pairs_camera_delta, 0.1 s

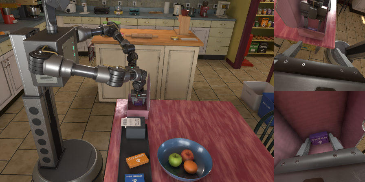R 11 85 1530, -3 66 75, -100 -2 -1, 62. L -39 -76 1609, -1 94 -33, -100 -2 -2, 110. Base. Camera 832, 3 -88 -48

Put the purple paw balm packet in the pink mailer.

R: position x=+0 y=-2 z=-1 rotation rx=+0.0 ry=+0.0 rz=+0.0 grip=+8 | L: position x=+0 y=+0 z=+0 | base forward=+0 left=+0 turn_left=+0.0
